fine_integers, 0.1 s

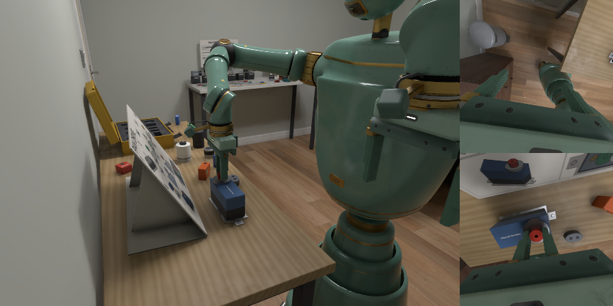R 457 -135 101, 0 0 -100, -1 -100 0, 24. L 369 347 275, 0 0 -100, 0 -100 0, 110. Base. Camera 716 576 476, -34 -86 -38, -93 38 -1
45707,-13462,10121,-31377,168,14,2388,36941,34703,27469,-31414,-22,2,11000,0,0,0

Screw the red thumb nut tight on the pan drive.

45744,-13447,10181,-30420,7705,7,0,36939,34718,27466,-31414,-22,-7,11000,-3,19,2
